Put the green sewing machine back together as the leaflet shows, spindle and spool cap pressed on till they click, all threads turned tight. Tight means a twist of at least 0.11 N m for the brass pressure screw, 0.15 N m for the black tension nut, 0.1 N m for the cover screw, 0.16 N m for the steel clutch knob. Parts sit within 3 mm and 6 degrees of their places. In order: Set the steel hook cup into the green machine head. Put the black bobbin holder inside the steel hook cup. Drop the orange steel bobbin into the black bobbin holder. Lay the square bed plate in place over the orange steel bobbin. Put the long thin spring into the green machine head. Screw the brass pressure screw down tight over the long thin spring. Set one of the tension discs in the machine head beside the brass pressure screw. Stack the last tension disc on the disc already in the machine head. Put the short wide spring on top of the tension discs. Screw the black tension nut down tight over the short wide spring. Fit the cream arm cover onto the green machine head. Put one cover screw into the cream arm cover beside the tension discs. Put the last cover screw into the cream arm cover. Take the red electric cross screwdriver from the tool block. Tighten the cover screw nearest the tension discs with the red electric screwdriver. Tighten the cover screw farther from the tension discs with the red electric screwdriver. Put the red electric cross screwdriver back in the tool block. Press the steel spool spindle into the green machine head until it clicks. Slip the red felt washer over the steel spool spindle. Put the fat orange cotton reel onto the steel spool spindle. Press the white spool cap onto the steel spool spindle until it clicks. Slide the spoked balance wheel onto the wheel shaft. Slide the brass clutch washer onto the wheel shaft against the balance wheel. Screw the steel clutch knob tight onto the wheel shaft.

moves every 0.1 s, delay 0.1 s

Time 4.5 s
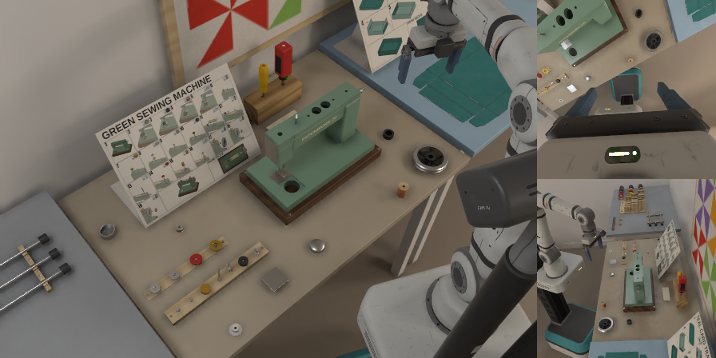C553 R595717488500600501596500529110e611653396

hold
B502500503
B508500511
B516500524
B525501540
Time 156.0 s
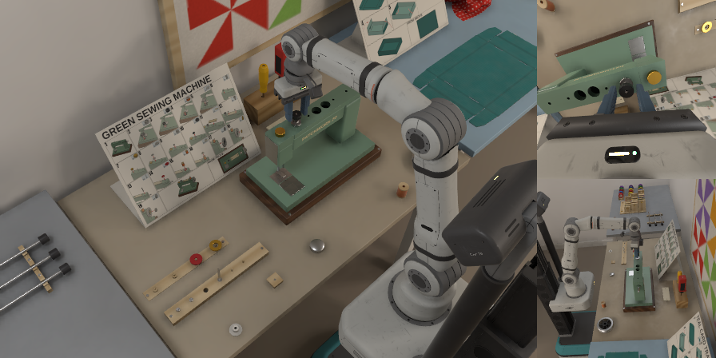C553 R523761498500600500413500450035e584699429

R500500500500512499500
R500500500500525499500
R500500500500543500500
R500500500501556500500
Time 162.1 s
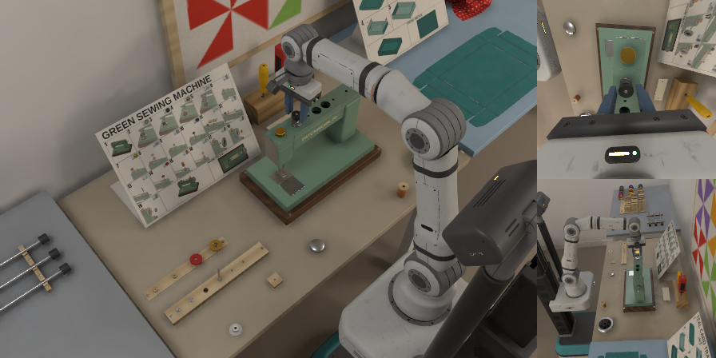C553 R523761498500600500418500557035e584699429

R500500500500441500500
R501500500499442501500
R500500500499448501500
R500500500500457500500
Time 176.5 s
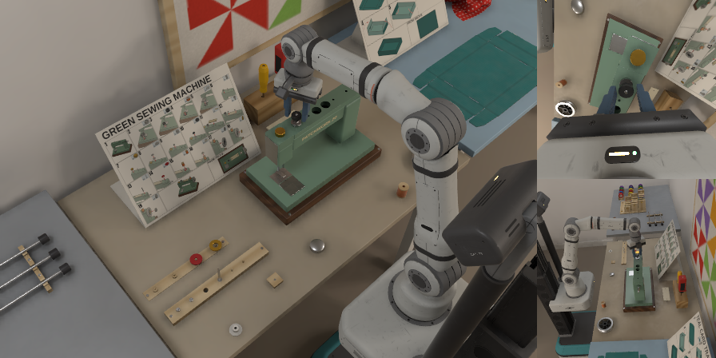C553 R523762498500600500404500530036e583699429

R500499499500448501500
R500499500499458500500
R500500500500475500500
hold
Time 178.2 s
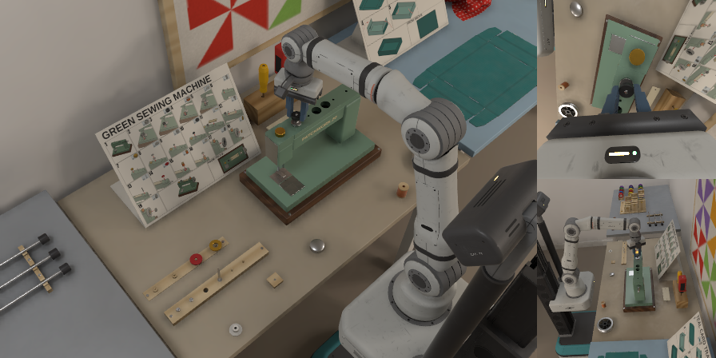C553 R523762498500600500415500552026e584699429

R499500500501562499500
R499500500500561499500
R499500500500561500500
R499500500501561500500
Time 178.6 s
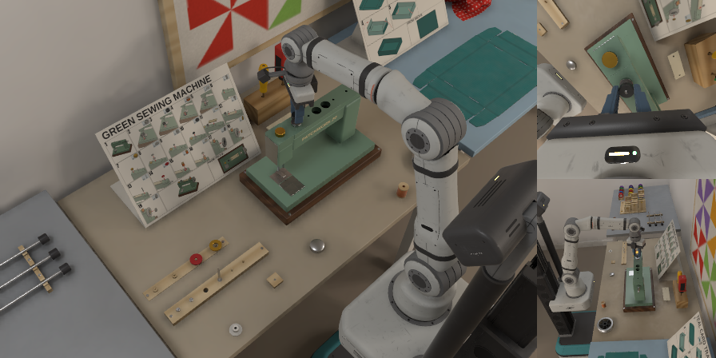C553 R523762498500600500484500599026e584699429

R499500501501561500500
R499500501501561500500
R499500501501562499500
R499500501501562499500
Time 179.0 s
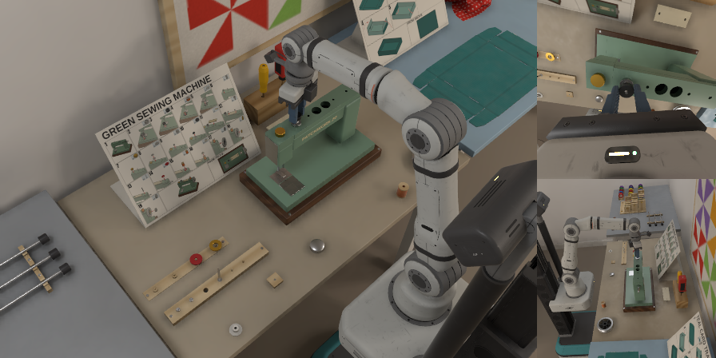C553 R523762498500600499564501577026e584699429

R499500501501561499500
R499500502501559499500
R499500502501553499500
R499500502501544499500
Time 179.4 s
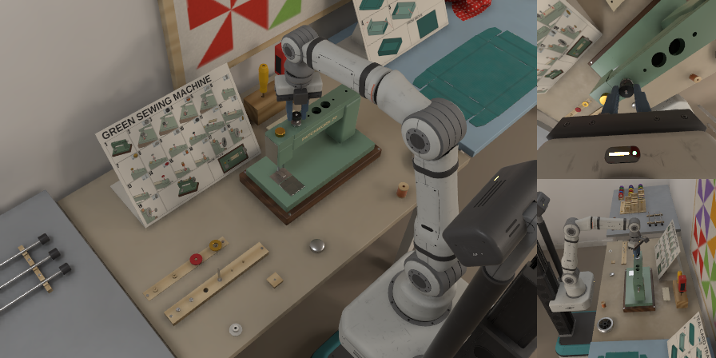C553 R523762498500600499600500503026e584699429

R500500502501534499500
R500500502501526499500
R500500502501522499500
R500500502501521499500
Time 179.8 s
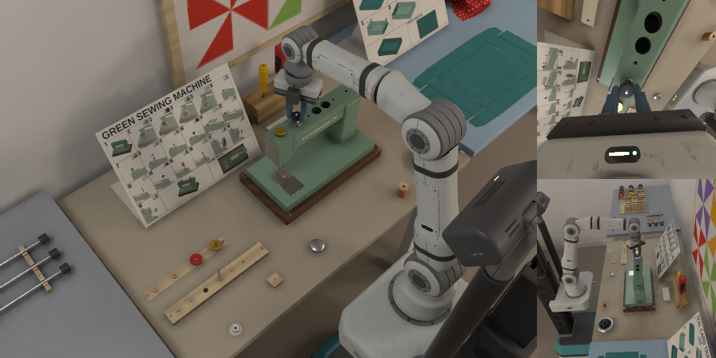C553 R522762498499600500591500459026e584699429

R500500502500521499500
R500500502500521499500
R500500502500521499500
R500500501500521499500
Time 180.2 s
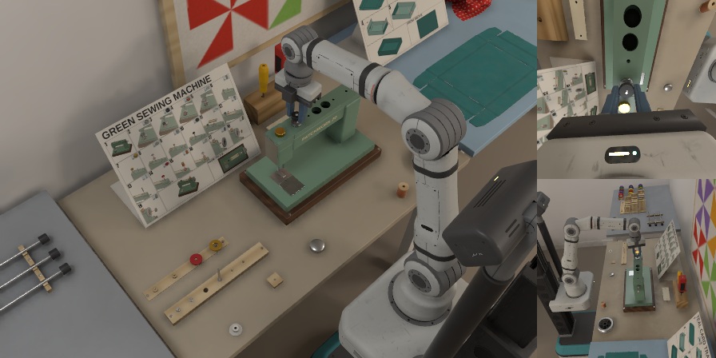C553 R522762498500600500575500434026e584699429

R500500501500521499500
R500500501500521499500
R500500501500522499500
R501500501500522499500
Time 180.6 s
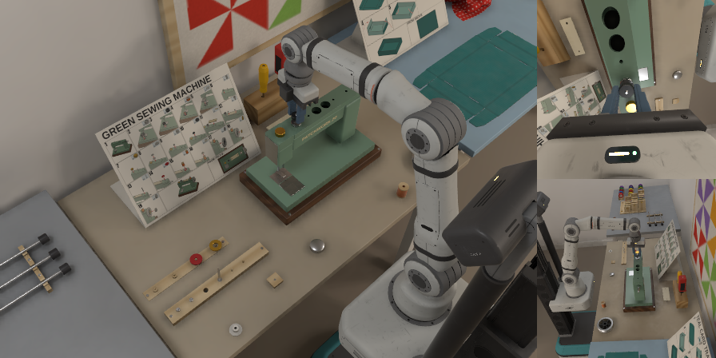C553 R522762498500600500552500415026e584699429

R501500501500521499500
R501500501500520499500
R501500501500516499500
R501500501500511499500
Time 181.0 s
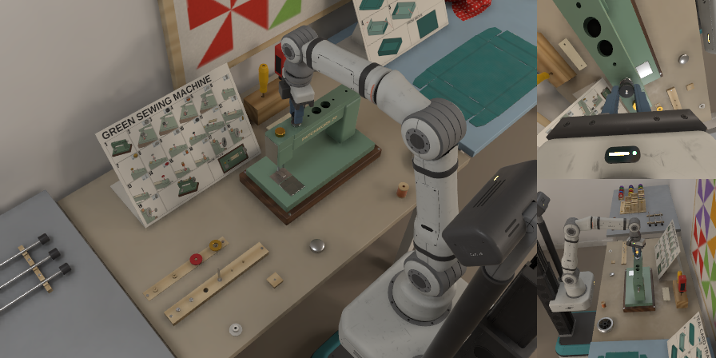C553 R522762498500600500526500403026e584699429

R501500501500508499500
R501500501500508499500
R501500501500508500500
R501500501500508500500
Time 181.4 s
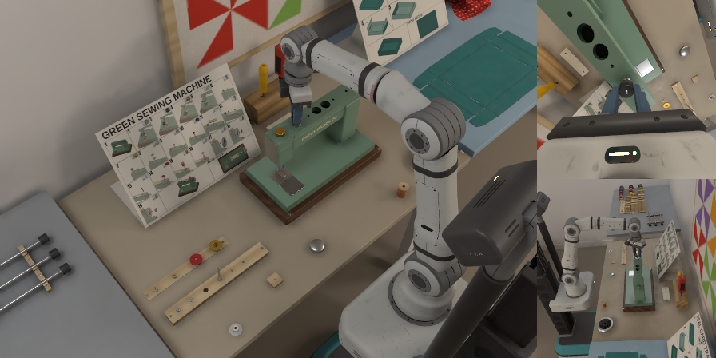C553 R522762498500600500515500401026e584699429

R501500501500508500500
R500500500500500500500
hold
hold
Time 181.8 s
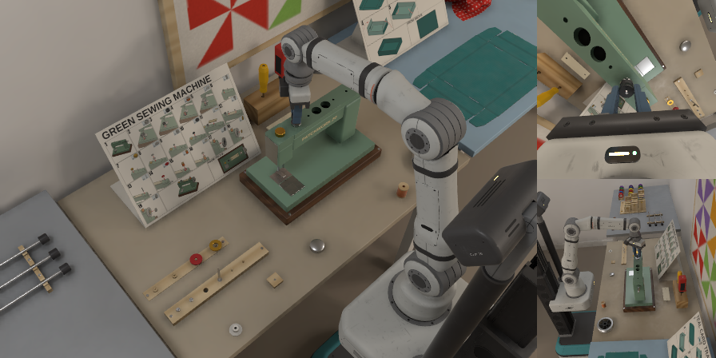C553 R522762498499600500510500400026e584699429

hold
hold
R500500500500507500500
R500500500500515500500
R500500500500521500500
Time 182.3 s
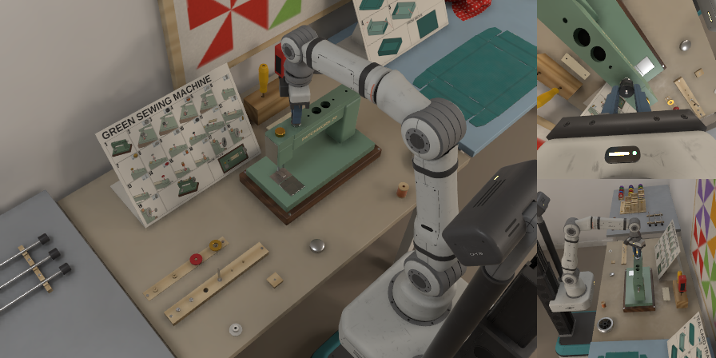C553 R522762498499600500505500400026e584699429

R500500500500521500500
R500500500500515500500
hold
hold
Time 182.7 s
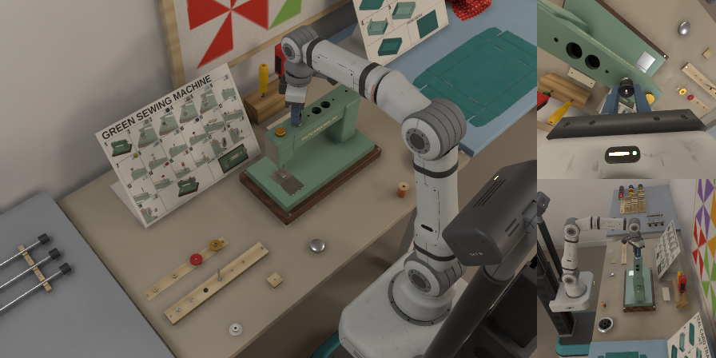C553 R522762498499600500482500402026e584699429

hold
R501500500500501500510
hold
hold
hold
